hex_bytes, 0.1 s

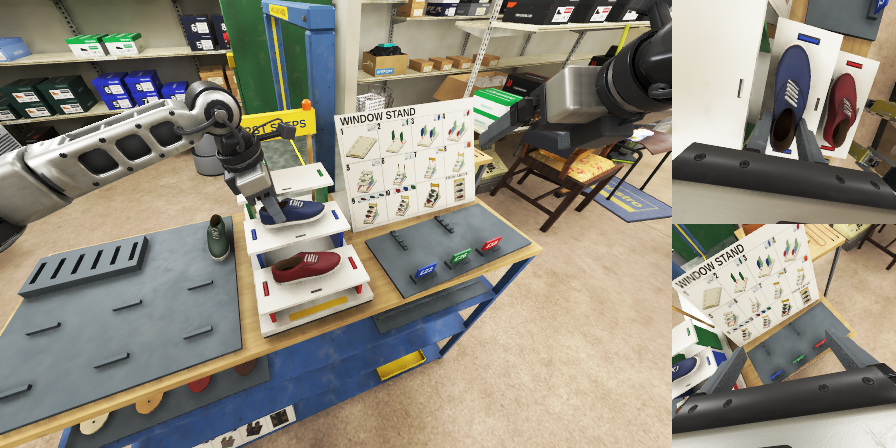R 283 155 343, 0 74 68, 100 1 -1, 110. L -119 315 368, 24 97 9, 35 0 -94, 32. Base. Camera 1337, 0 69 72, 100 0 0

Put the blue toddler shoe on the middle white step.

8008008008008008000007F47FB7FD7F781A7FDFFF800800800
